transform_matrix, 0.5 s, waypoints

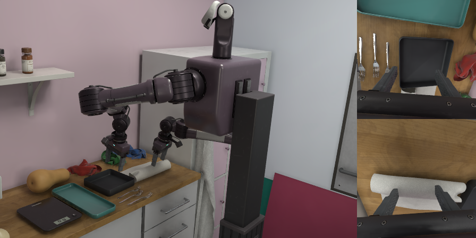R 443 -102 967, 26 0 -97, -18 98 -5, 74. L 473 161 1014, 21 0 -98, 98 3 21, 76. Base. Camera -764 1255 1708, 60 -75 -27, -77 -64 6
right matrix: -0.949 -0.184 0.257 0.443 -0.191 0.982 -0.001 -0.102 -0.252 -0.050 -0.966 0.967; gripper: 0.074
left matrix: -0.027 0.978 0.207 0.473 1.000 0.028 -0.003 0.161 -0.008 0.207 -0.978 1.014; gripper: 0.076
base: 0.000 0.000 0.000

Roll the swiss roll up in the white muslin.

right matrix: -0.966 -0.019 0.258 0.430 -0.019 1.000 0.003 -0.091 -0.258 -0.002 -0.966 0.956; gripper: 0.080
left matrix: -0.028 0.978 0.207 0.473 1.000 0.029 -0.002 0.160 -0.008 0.206 -0.978 1.014
base: 0.000 0.000 -0.001
